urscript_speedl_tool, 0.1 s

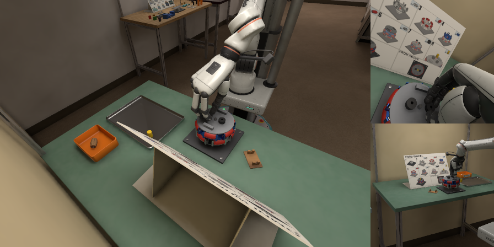R 69 435 486, 0 100 0, -84 0 -54, 10, tips 15 52 175, 34 81 176, 9 85 177, -14 59 80, -31 59 73. Camera 555, -4 71 71, 100 5 0

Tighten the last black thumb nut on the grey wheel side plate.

speedl(in_tool([0.003, 0.003, -0.006, 0.01, 0.01, 1.49]), a=5)
rq_move(255)
set_thumb([0.012, 0.004, -0.004])
set_index([0.000, 0.000, 0.000])
set_middle([0.000, 0.000, 0.000])
set_ring([0.000, 0.000, 0.000])
set_little([0.000, 0.000, 0.000])
